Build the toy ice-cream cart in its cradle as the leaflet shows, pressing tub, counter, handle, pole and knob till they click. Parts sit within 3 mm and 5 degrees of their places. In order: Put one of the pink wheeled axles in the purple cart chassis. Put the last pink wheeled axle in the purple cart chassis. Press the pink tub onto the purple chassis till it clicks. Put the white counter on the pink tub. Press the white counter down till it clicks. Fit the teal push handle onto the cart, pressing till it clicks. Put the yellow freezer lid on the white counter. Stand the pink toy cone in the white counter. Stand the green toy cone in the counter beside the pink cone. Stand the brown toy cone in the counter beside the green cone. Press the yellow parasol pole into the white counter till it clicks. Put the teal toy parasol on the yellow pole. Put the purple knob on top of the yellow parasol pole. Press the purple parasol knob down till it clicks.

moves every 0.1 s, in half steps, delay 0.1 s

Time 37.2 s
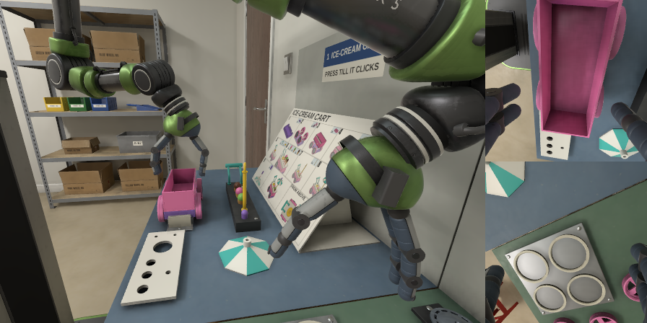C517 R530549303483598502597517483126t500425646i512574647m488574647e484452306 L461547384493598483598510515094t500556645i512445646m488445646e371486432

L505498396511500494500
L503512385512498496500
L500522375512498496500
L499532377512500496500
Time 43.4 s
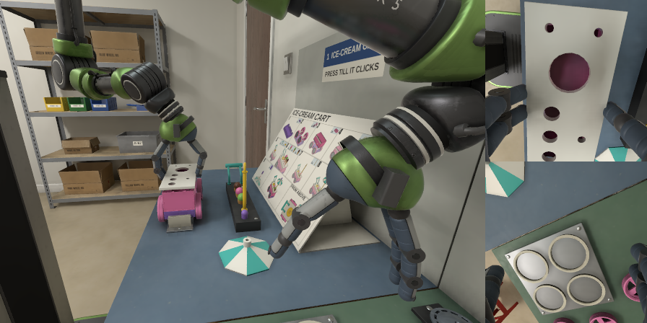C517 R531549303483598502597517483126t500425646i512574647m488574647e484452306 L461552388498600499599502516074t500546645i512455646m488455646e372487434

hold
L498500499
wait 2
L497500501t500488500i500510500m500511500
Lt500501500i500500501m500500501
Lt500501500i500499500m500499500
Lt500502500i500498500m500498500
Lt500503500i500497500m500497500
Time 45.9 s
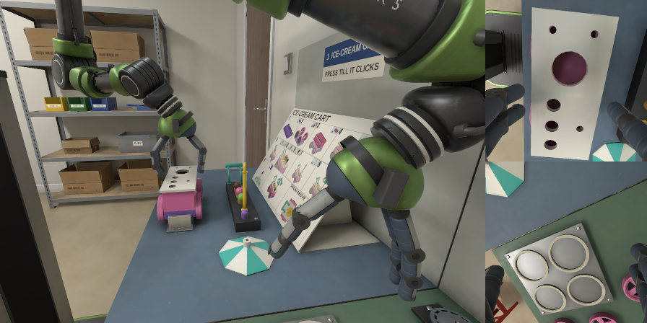C517 R531549303483598502597518483126t500425646i512574647m488574647e484452306 L461548388500600500599500517080t500549646i512452647m488452647e372486434

Lt500489500i500512500m500512500
Lt500496500i500503500m500503500
Lt500482496i500514498m500514498
Lt500496499i500503499m500503499
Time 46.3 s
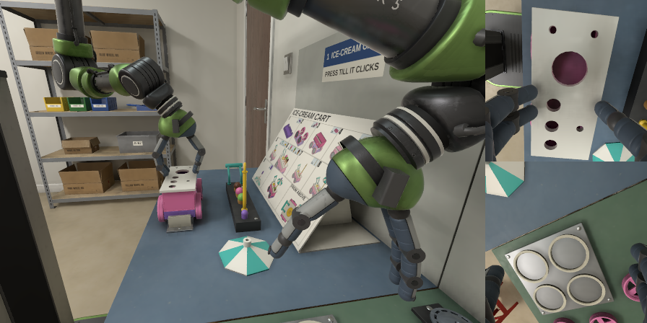C517 R531549303483598502597517483126t500425646i512574647m488574647e484452306 L461548388500600500599500517058t500538646i512463647m488463647e372486434

Lt500483496i500515498m500514498
L497500501t500505502i500498501m500497501
L497506501501500498500
L497510501t500509502
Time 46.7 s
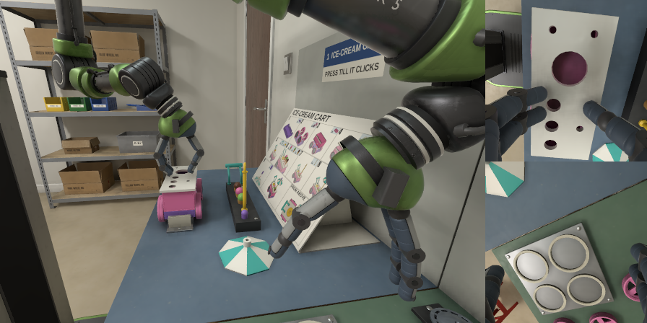C517 R531549303483598502597517483126t500425646i512574647m488574647e484452306 L461549388500600500599500517041t500529645i512471646m488471646e372486434

L497512501
L497514501
L497516501i500498500m500499500
L497522501
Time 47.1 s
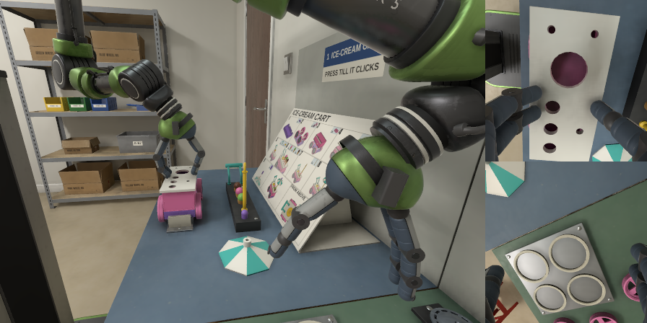C517 R530549303483598502597517483126t500425646i512574647m488574647e484452306 L461550388500600500599500517050t500534645i512467646m488467646e372486434

L497526501m500499501
L497528501t500502500m500499501
hold
Li500499502
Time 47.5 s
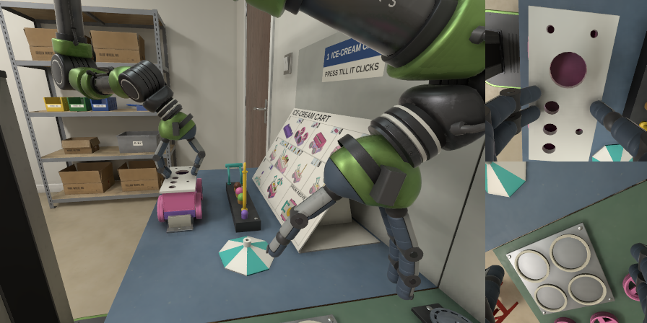C517 R530549303483598502597517483126t500425646i512574647m488574647e484452306 L461550388500600500599500517050t500534645i512466645m488466646e372486434

Lt500503501m500499502
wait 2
L496518500t500507502i500495502m500496502
L496510500t500508502
L496504500t500508502i500494502m500495502
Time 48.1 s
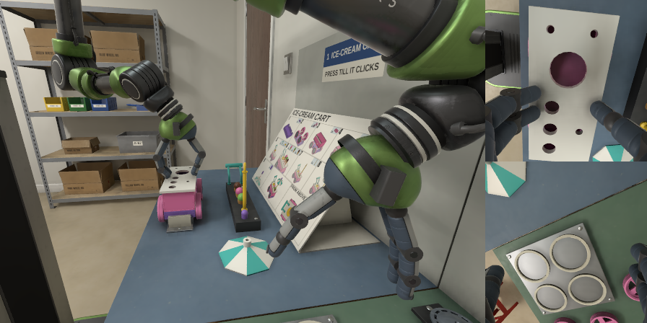C517 R530549303483598502597517483126t500425646i512574647m488574647e484452306 L461550388500600500599500517050t500534645i512466646m488466646e373487434

L496494500t500508501i500493502m500494502
L496476500t500503500
L499458504500496500500i500495500m500496500
L510450517500482504500t500497499i500501499m500500499
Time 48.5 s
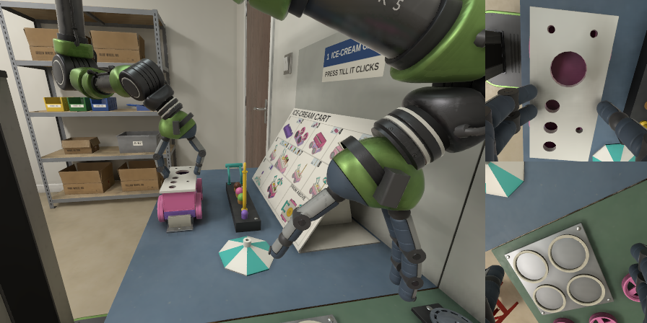C517 R531549303482598502597518483126t500425646i512574647m488574647e484452306 L461549388500600500599500517063t500541646i512461648m488462648e372487434

L523458533498464510500i500503499m500502499
L542472551494444515500t500497500
L555484567490430520500m500502499
L561492574487422521500t500499500
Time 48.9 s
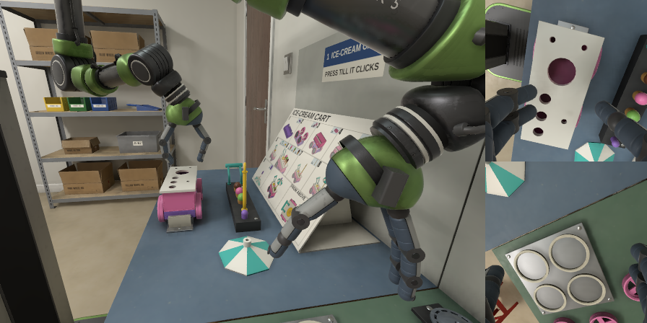C517 R530549303483598502597517483126t500425646i512574647m488574647e484452306 L465541393495600498593506535059t500539646i512462647m488462647e375487430

L562494578486418520500
L559496579482418519500
L558498581481416516500
L559502584477414515500
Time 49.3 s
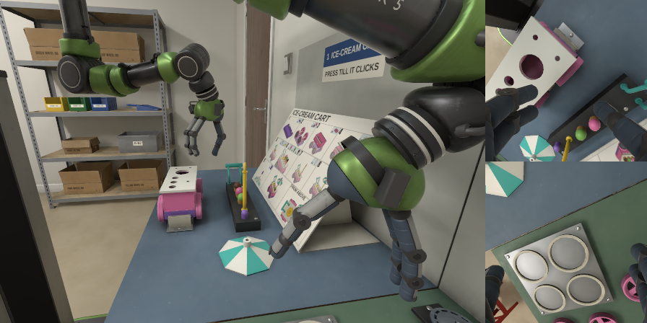C517 R531549303483598502597518483126t500425646i512574647m488574647e484452306 L476540407486598483563522575057t500537646i512463647m488464646e388489422

L561504584477412510500
L558506581476416507500
L552508574477424504500
L538510556483442500500
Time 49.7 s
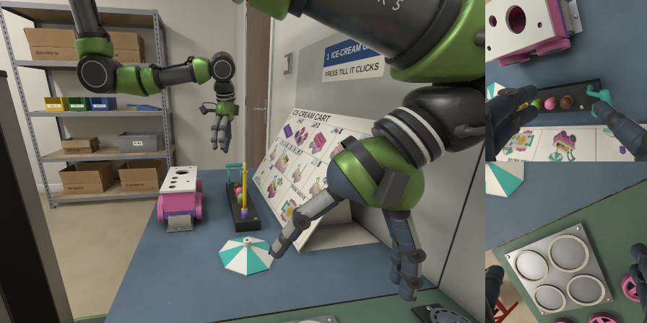C517 R531549303483598502597517483126t500425646i512574647m488574647e484452306 L488541421494592462514539591057t500538646i512463647m488464646e402488422

L526514538490460498500
L512514520496478499500
L503512508498490499500
L501506503
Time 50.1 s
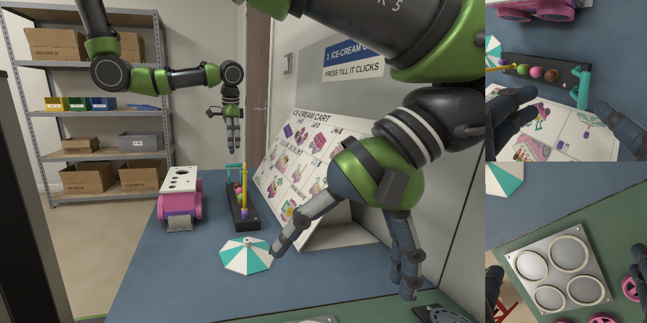C517 R531549303483598502597517483126t500425646i512574647m488574647e483452306 L494543429507588454487547587057t500538646i512463647m488464646e407488424

hold
hold
hold
L496516499498500499500t500496500i500505499m500504500
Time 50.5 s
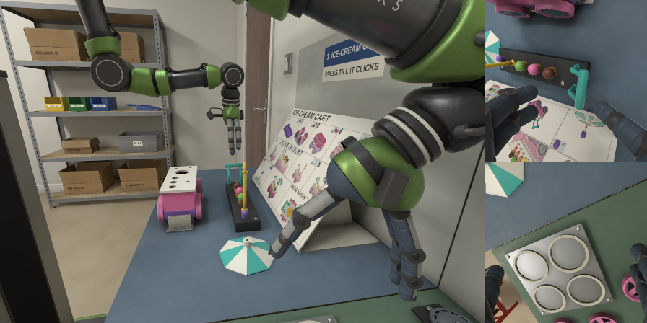C517 R531549303483598502597518483126t500425646i512574647m488574647e484452306 L494544429508588454486547587057t500538646i512463647m488464646e407488425

L496534499494500498500t500488500i500512499m500512500
L496548499t500488500i500512500
L497550501t500489500i500512500m500511500
L499542502t500490497i500507498m500507498
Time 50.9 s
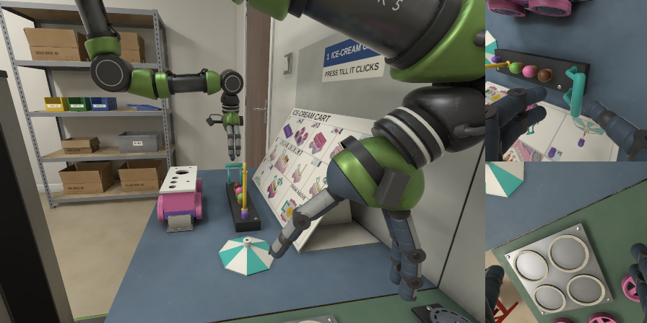C517 R531549303483598502597517483126t500425646i512574647m488574647e484452306 L494550429508587452486549586036t500527646i512473647m488474646e407488425

L499532502t500497500i500503500m500502500
L498520499t500491497i500507498m500507498
L498512499t500481492i500516495m500515495
L498506499t500498500i500502500m500501500
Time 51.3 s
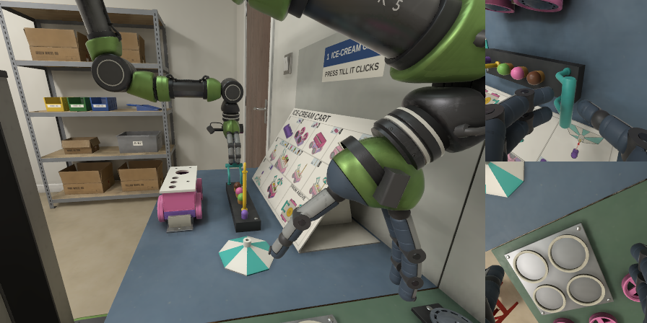C517 R531549303483598502597518483126t500425646i512574647m488574647e484452306 L494556429508587451486549586019t500517644i512481645m488481645e407487425

Lt500509503i500495502m500495502
L497500501t500514506i500491504m500492504
Lt500508503i500495502m500496502
Lt500502501
